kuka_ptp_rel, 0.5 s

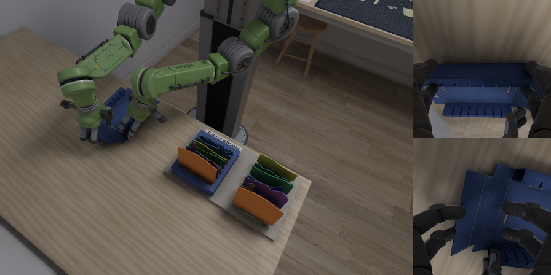R joints -11 9 56 31 131 124 -55, 563 -127 856, -4 -11 -99, -92 -38 8, 41, tips 18 -25 123, 18 32 130, -18 32 130, -18 -37 135. L joints -24 -15 61 56 161 115 -9, 452 -54 854, -1 -36 -93, 100 4 -3, 116, tips 18 66 147, 18 -66 147, -18 -71 145, -18 66 147. Torso joints 727. Base. Camera 811 417 1574, -50 -26 -82, -54 84 6

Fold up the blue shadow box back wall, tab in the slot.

R: PTP_REL {A1 -2.58, A2 7.82, A3 -5.81, A4 -4.41, A5 -4.81, A6 -1.92, A7 3.26}
R: GRIP(52.6)
R: SET_thumb({thumb_x 0.3, thumb_y -2.5, thumb_z 1.8})
L: PTP_REL {A1 0.02, A2 0.18, A3 -0.11, A4 -0.15, A5 0.03, A6 -0.05, A7 0.00}
L: GRIP(115.8)
L: SET_middle({middle_x 0.0, middle_y 5.3, middle_z 0.3})
SET_base({forward -0.3, left 0.0, turn_left 0.00})
